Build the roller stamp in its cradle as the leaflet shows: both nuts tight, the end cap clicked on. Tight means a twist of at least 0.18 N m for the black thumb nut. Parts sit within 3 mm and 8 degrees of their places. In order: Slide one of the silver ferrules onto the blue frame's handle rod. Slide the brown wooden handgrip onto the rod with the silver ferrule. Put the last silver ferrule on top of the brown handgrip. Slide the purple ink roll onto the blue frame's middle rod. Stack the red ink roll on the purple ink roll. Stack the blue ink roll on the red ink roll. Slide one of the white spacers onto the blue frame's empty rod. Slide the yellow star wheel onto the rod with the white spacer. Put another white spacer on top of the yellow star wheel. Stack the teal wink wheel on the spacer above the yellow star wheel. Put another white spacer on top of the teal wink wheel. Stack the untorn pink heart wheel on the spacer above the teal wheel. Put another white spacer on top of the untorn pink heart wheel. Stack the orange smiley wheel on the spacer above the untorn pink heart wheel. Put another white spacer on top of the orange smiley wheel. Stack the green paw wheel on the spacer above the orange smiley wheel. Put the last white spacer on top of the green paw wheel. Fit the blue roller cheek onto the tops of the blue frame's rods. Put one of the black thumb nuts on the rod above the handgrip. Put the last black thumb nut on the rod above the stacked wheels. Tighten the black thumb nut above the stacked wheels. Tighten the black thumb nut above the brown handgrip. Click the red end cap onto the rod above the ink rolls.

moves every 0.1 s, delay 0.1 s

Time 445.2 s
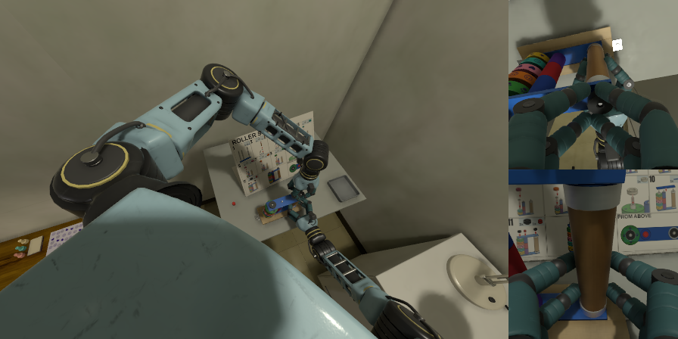C558 R542682324466514593594500534023t518480629i519519630m481519630r481481629e567612228 L541654322501600491599501512004t519509630i519489630m481491632r481504632e476562343 E539558

Lt499497501i500504500
L499501499500502500500t499497501i500505500
L498501499500507500500t499497500i500505500
L498501499499511500500t499509500i500493500m500493499r500512499
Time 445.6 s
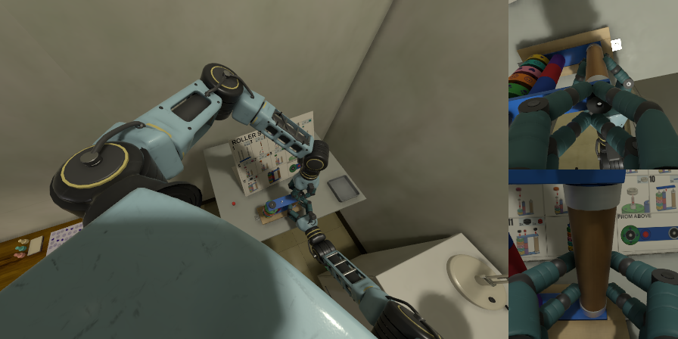C558 R542682324466514593594500534023t519480629i519519630m481519630r481481629e567612228 L541654322501600492599500511000t519507631i519492631m481491632r481504632e476562343 E539558

L498502499499509500500t499522499i500483500m500484499r500525498
Ri500476489m500476489r500524489 Lt499525499r500527498
Lt499524499i500488500r500525498
Lt499518500r500520499
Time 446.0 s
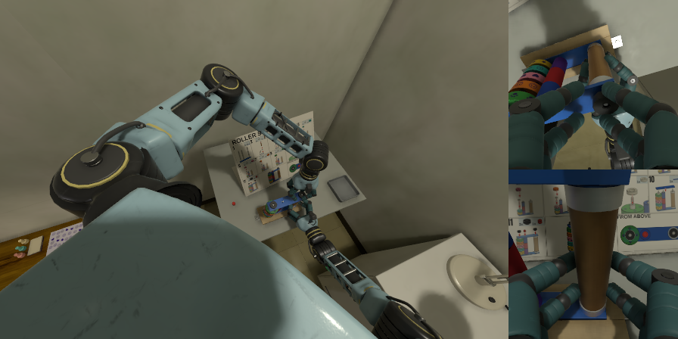C558 R543682324466514593594500534022t519481629i519519630m481519630r481481629e568612228 L540655321499600491600501501022t519519630i519481631m481480631r481518630e476562343 E539558

L500500500t500502501r500505501
Lt500493502r500494502
Lt500491501r500491502
Lt500493500r500492501
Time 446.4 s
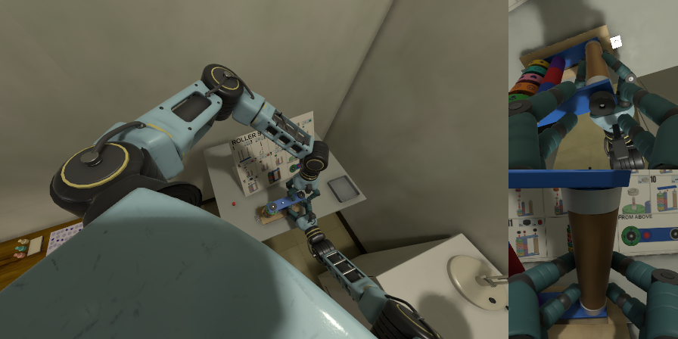C558 R542682324466514593594500534022t519481629i519519630m481519629r481481629e567612228 L541655321500600491600500501040t518532631i519475631m481475631r481533630e476562342 E539558

hold
hold
hold
L500492499
L500486500
